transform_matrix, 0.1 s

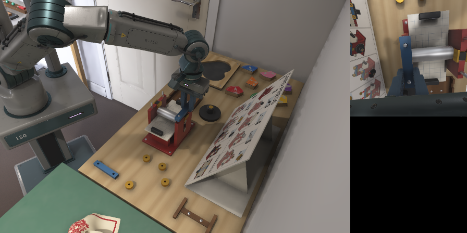R 476 430 152, 0 -1 -100, -92 -39 1, 17. Base. Camera 963 11 753, -56 42 -71, 58 82 3
matrix: 0.395 -0.919 -0.002 0.476 -0.919 -0.395 -0.009 0.430 0.008 0.005 -1.000 0.152; gripper: 0.017
base: 0.000 0.000 0.000

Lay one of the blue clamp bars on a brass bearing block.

matrix: 0.395 -0.919 -0.002 0.477 -0.918 -0.395 -0.010 0.430 0.009 0.006 -1.000 0.146; gripper: 0.000
